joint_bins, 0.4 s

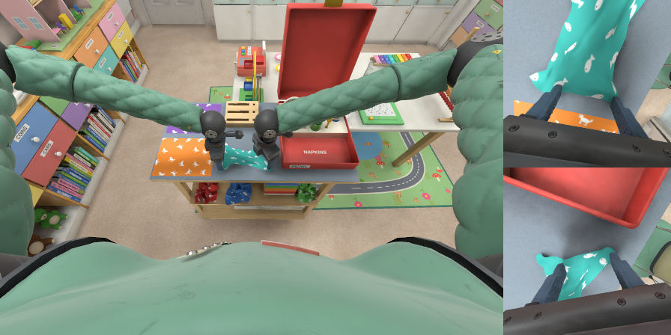R joints 84 34 -116 123 68 -69 -27, 539 -51 789, 0 0 -100, -85 -53 0, 72. L joints 88 40 -122 123 -113 63 0, 552 126 773, 0 0 -100, -100 -1 0, 80. Torso joints 711. Base. Head 0 60. Camera 129 1 1452, 49 0 -87, 0 -100 0

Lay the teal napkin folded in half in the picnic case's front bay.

124 127 126 124 124 130 128 167 128 129 128 128 128 127 127 192 128 128 128 128 128 128
